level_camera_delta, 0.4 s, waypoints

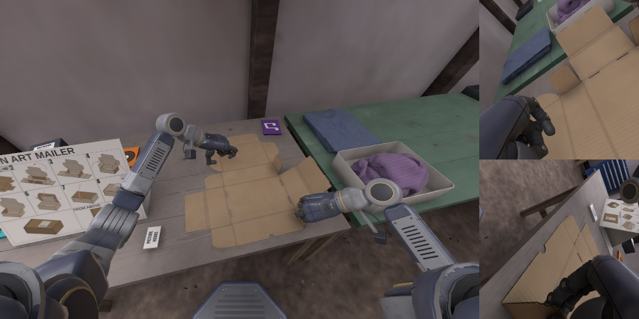R 215 556 252, -14 90 40, -95 0 -31, 0, tips 16 38 124, 27 50 125, 7 50 125, -10 42 56, -22 42 51. L -64 496 435, 10 99 4, -94 11 -33, 29, tips 16 -17 107, 16 -77 107, 6 -43 74, -10 -40 66, -21 -39 60. Base. Head 0 48. Camera 623, 0 75 67, 100 0 0

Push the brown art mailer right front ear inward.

R502500500500499500500t500515494i496493497m499493496r500499501l501499501 L500499501500500501500t500500500i500500500m500500500r500500500l500500500 B500500500 E499500
